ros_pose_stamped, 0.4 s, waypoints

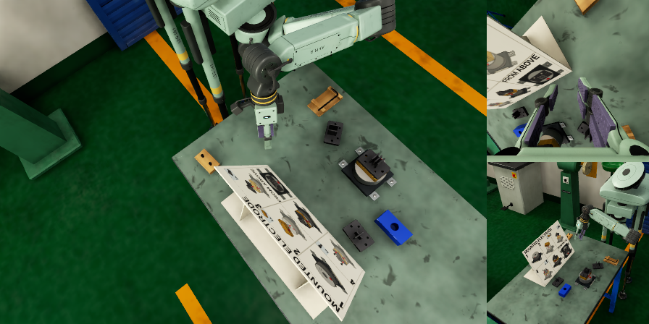R 506 -216 150, 22 -20 -96, -80 53 -29, 35. Base. Camera 808 -444 949, -34 15 -93, 65 75 -12
pose: {position: {x: 0.5064, y: -0.2161, z: 0.1501}, orientation: {x: -0.463, y: 0.874, z: -0.138, w: 0.050}}
gripper: {position: 0.0355}
base: {forward: 0.0000, left: 0.0000, turn_left: 0.000}

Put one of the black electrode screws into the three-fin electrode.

pose: {position: {x: 0.4253, y: -0.3117, z: 0.1094}, orientation: {x: -0.643, y: 0.759, z: -0.106, w: -0.009}}
gripper: {position: 0.0354}
base: {forward: 0.0000, left: -0.0001, turn_left: 0.000}
